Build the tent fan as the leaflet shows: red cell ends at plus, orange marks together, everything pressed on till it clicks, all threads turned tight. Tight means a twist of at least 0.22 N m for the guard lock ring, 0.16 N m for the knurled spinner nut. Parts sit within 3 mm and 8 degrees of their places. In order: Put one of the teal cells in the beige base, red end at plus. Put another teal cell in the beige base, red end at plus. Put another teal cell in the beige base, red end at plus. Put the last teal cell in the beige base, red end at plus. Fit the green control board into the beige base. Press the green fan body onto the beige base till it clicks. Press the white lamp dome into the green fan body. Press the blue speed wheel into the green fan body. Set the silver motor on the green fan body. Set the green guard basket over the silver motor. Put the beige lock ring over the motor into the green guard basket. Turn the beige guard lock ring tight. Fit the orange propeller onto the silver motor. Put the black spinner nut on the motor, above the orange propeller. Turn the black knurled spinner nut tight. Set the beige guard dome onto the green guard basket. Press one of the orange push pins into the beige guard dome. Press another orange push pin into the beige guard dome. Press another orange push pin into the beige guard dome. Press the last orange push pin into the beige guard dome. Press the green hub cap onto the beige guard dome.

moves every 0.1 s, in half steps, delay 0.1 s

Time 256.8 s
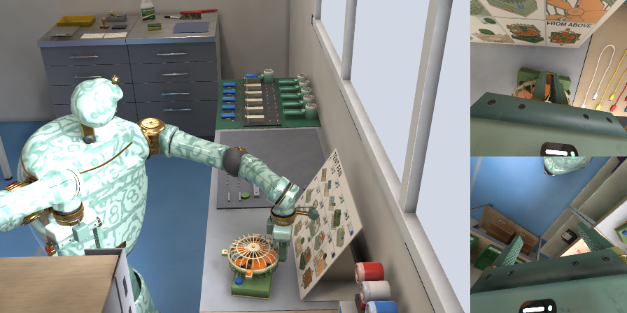C530 R398707492500600500563500578110e332667468 L526747537501600499481500402012e495705601

L497506501
L497498501
L499492502
L499490502
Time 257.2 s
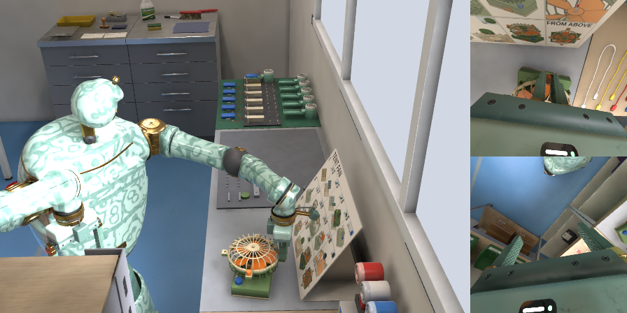C530 R399707492500600500563500578110e332667468 L526747537500600500481500402012e495705601

hold
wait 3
L500496500
hold
hold
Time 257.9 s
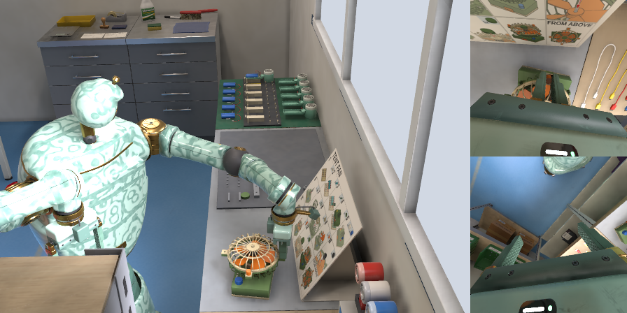C530 R399707492500600500563500578110e332667468 L526747537500600500481500402012e495704601

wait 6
L500498500
hold
hold
hold
L499496502498500499516
hold
hold
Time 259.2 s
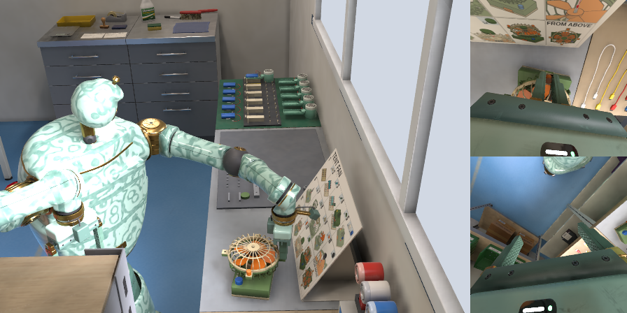C530 R399707492500600500563500578110e332667468 L527746537500600500481500402027e495704601

L498500499
hold
hold
L499496502
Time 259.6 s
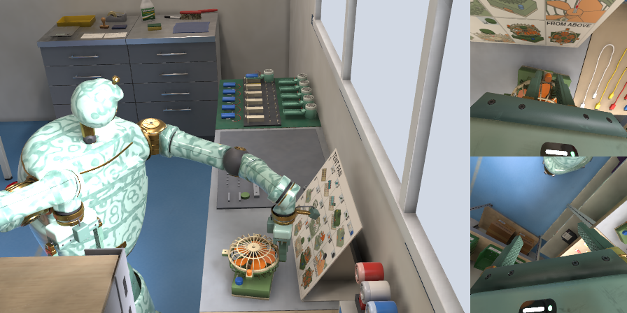C530 R399707492500600500563500578110e332667468 L526746537500600500481500402028e495704601

L499490502
L499486502
L500484500
L500488500
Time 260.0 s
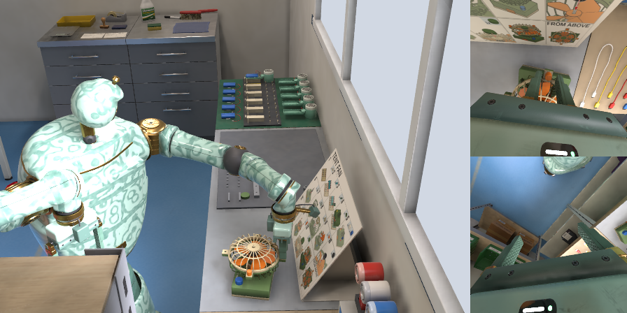C530 R399707492500600500563500578110e332667468 L526744537500600499481499402028e495704601

hold
hold
L500506500
L500512500
L500514500
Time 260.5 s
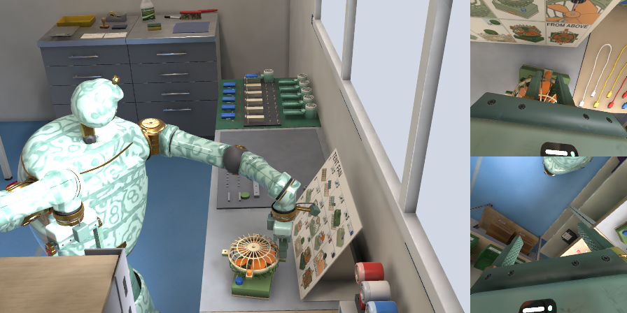C530 R399707492500600500563500578110e332667468 L527744537500600500481500402028e495703601

L500514500
hold
L497502501
hold
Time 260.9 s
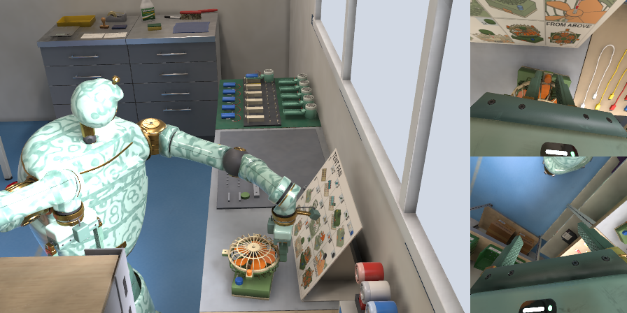C530 R399707492500600500563500578110e332667468 L527747537500600500481500402028e495705601

hold
L500500500502500501472
hold
hold
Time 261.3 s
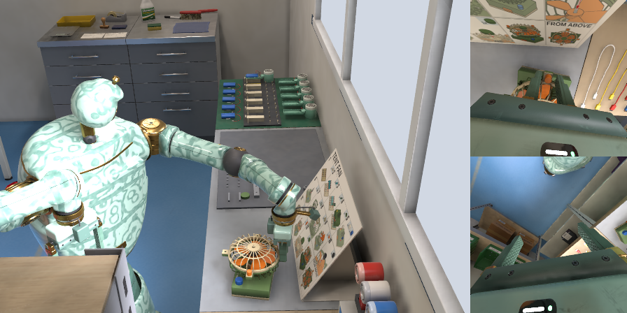C530 R399707492500600500563500578110e332667468 L527747537500600500481500402019e495705601

hold
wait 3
L497504501
L497510501
L496516501
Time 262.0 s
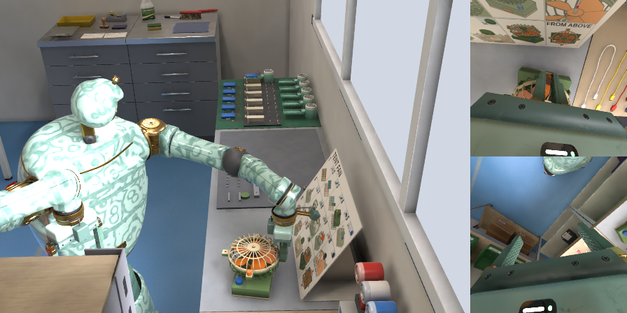C530 R399707492500600500563500578110e332667468 L527747537500600500481500402012e495705601

L496520501
L496522501
hold
L497514501
L497506501
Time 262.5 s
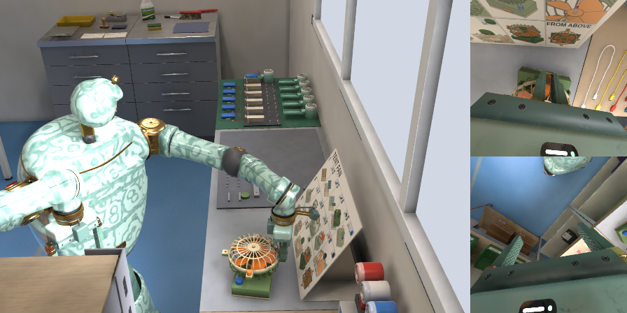C530 R398707492500600500563500578110e332667468 L527747537501600500481500402012e495705601

L498498499
L498492499
L498490499
hold
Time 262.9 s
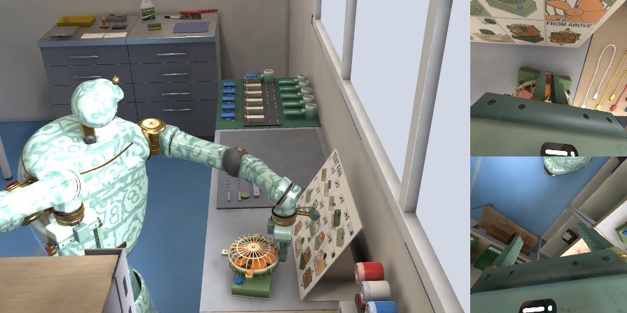C530 R399707492500600500563500578110e332667468 L527747537499600501481500402012e495705600

hold
hold
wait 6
L501496503499502497500
hold
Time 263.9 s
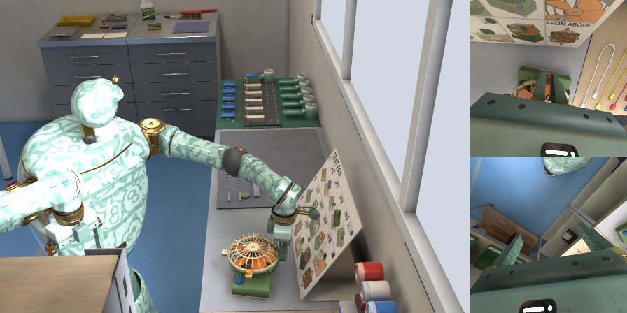C530 R399707492500600500563500578110e332667468 L526746537499600500481500402012e495704600

hold
L498496499
hold
hold
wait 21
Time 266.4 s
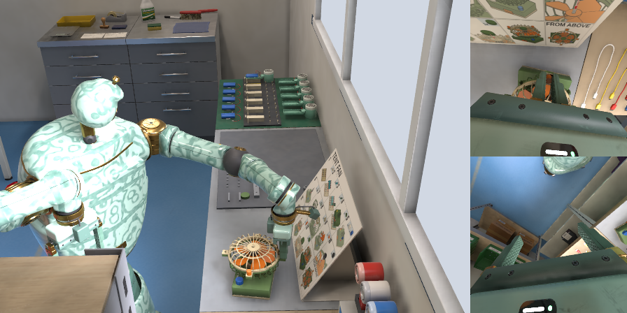C530 R399707492500600500563500578110e332667468 L527746537500600500480500402012e495704601

hold
hold
hold
hold
hold
hold
hold
hold
hold
L500496500501500498500
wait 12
L499498502
L499504502
L497510501
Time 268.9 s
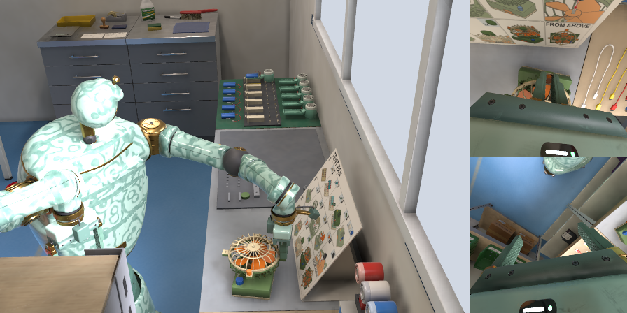C530 R399707492500600500563500578110e332667468 L527746537501600500480500402012e495704601

L495516503500502500500
L493520502
L491528503
L491534503
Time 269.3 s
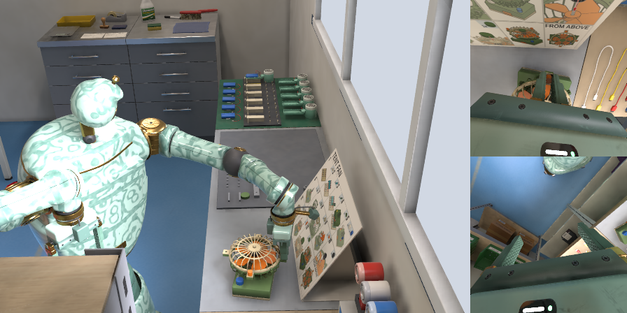C530 R398707492500600500563500578110e332667468 L527747537503600499480500402012e495705602

hold
hold
L493522502
L495516503
L495508503
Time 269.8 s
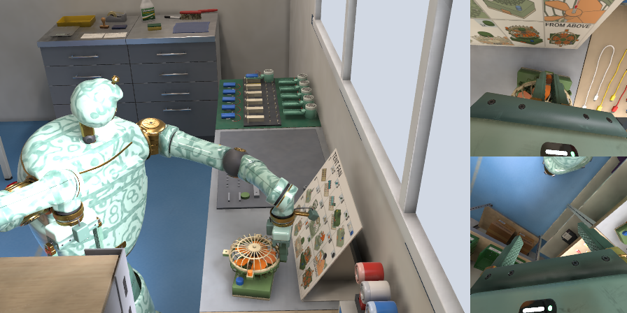C530 R398707492500600500563500578110e332667468 L527748537503600499480500402012e495706602

L497500501
L497494501
L497488501
hold
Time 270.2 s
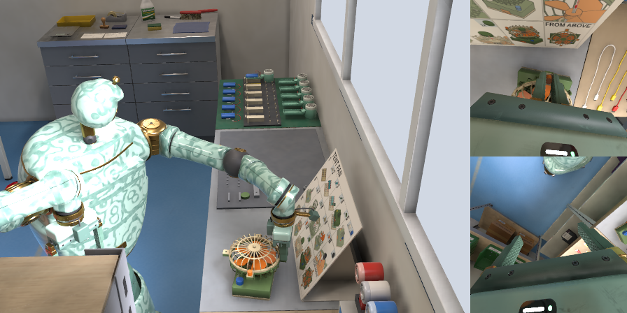C530 R399707492500600500563500578110e332667468 L527748537502600500480500402012e495706601

hold
hold
L502496501500500500512
hold
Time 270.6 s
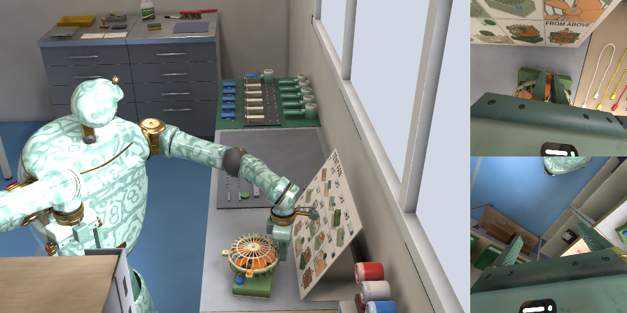C530 R399707492500600500563500578110e332667468 L526747537501600500480500402012e495705601

hold
hold
L497498501
L497486501
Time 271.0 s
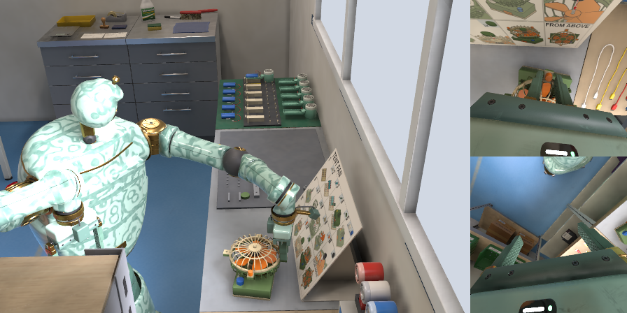C530 R399707492500600500563500578110e332667468 L527746537501600500480500402024e495705601

L499470502
L499446504
L498430514500496500500
L495444551498486499500
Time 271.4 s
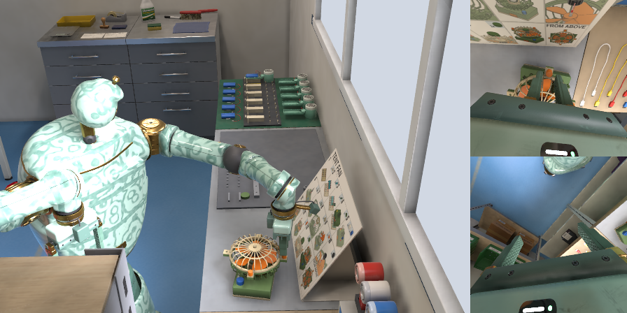C530 R399707492500600500563500578110e332667468 L527740537501600500479500402024e495701601

L492472587500474500500
L490498606499468502500
L490510608499466502500
L487514609501466503500
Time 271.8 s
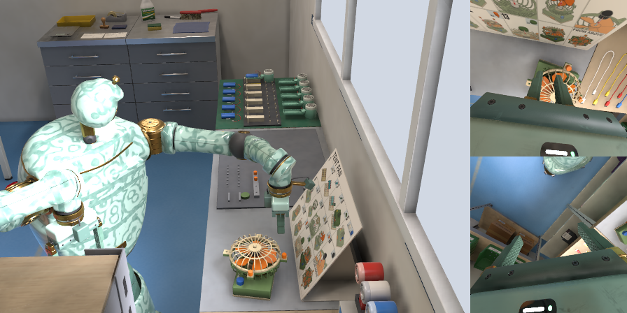C530 R399707492500600500563500578110e332667468 L525732553502600499496499400024e501698618

L485514608501466503500
L488516607501466503500
L488516607501466503500
L488518607499466502500
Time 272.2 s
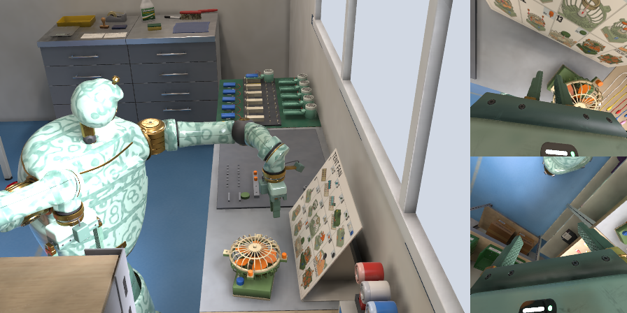C530 R399707492500600500563500578110e332667468 L523735576502600500521500402024e501698643

L488518607499466502500
L488518607501466503500
L488518607501466503500
L488520607501466503500
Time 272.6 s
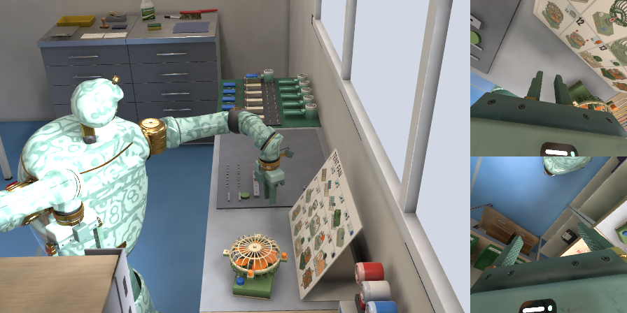C530 R399707492500600500563500578110e332667468 L520739598501600500545499410024e495698665

L490520608500466500500
L488522605500466500500
L488522605502468501500
L488522605502468501500
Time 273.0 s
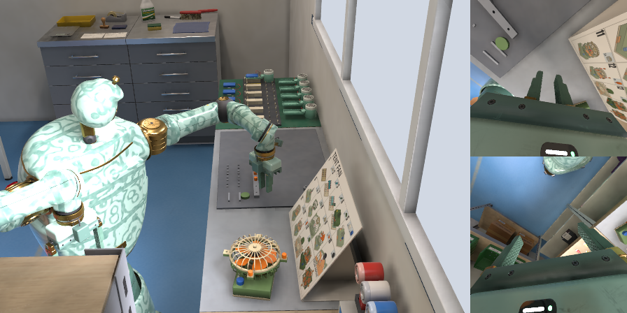C530 R399707492500600500563500578110e332667468 L518744621501600500566499425024e482697684

L489522603499466502500
L489522603499466502500e429486553
L489522603500468500500e426488548
L487524603500468500500e431488539
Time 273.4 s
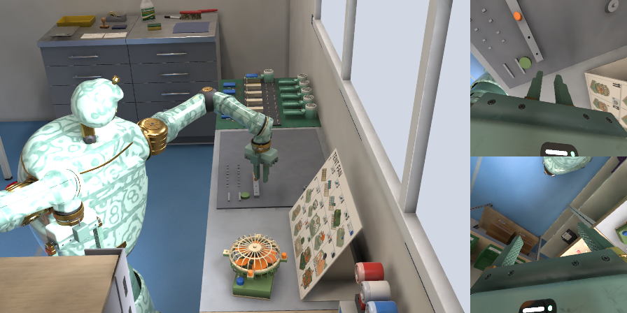C530 R399707492500600500563500578110e332667468 L515749644500600500583500444024e467693698

L488528601502466501500e435490534
L490534593500468500500
L492538579500474500500
L495534551502482501500
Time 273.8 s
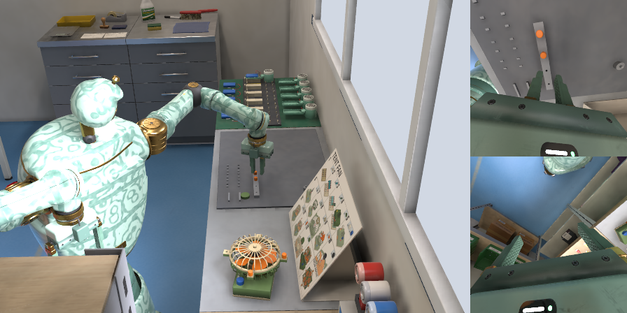C530 R398707492500600500563500578110e332667468 L513755665500600499594500466024e453691705

L497526522
L498514506
hold
hold
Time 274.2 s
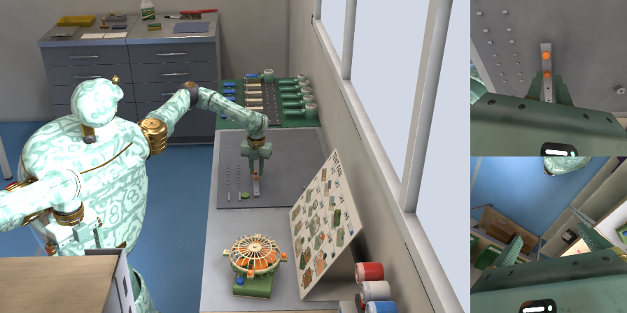C530 R399707492500600500563500578110e332667468 L512761672500600500596500473024e450691706

hold
L500510500
L498520499498498499500
L498522499
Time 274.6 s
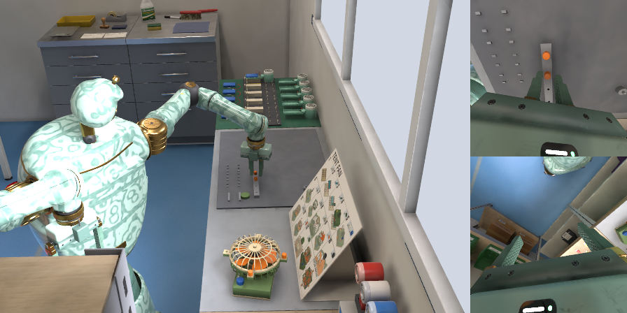C530 R399707492500600500563500578110e332667468 L512763672500600500596500473024e451691706

L497520501501500498500
L497514501
L498504499500500500500
hold
